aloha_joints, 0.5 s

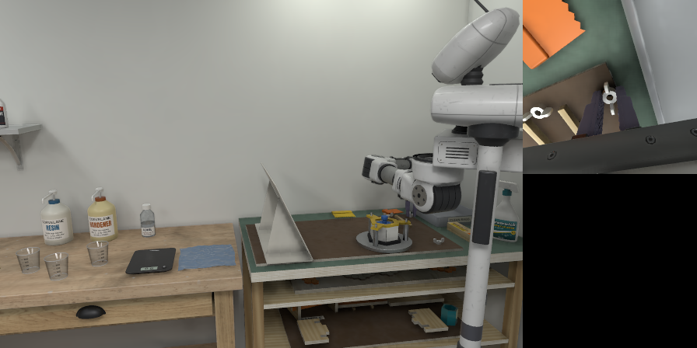R joints 43 92 99 65 -96 -83 -45, 412 -621 851, 0 1 -100, -88 -47 0, 18. Torso joints 630. Base. Camera 89 1214 1416, 50 -84 -21, -86 -51 -3
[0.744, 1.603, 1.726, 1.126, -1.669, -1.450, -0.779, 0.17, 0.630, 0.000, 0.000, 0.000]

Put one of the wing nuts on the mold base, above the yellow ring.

[0.613, 1.665, 1.713, 1.322, -1.700, -1.462, -1.024, 0.12, 0.629, 0.000, 0.000, 0.000]
